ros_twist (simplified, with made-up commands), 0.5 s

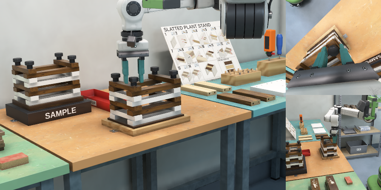R 710 109 976, 0 0 -100, 36 93 0, 38. Base. Camera -577 856 1280, 83 -50 -23, -52 -85 -3

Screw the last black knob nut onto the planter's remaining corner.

twist: {linear: {x: -0.001, y: -0.001, z: 0.000}, angular: {x: 0.00, y: 0.00, z: 1.94}}
gripper: {position: 0.038}
cmd_vel: {linear: {x: 0.000, y: 0.000}, angular: {z: 0.000}}
